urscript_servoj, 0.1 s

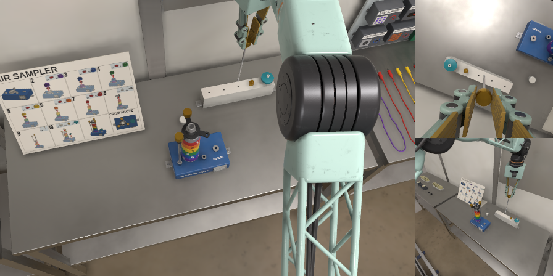R joints 12 50 58 0 71 -27, 1001 -203 1229, 1 0 -100, -25 97 0, 26. Torso joints 265. Base. Camera 318 148 2151, 39 -15 -91, -25 -97 5
servoj([0.2077, 0.8768, 1.0170, 0.0046, 1.2354, -0.4635])
rq_move(218)
set_torso([0.265])
set_base([0.000, 0.000, 0.0000])

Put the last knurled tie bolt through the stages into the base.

servoj([0.1908, 0.8201, 1.1024, -0.0013, 1.2189, -0.7478])
rq_move(237)
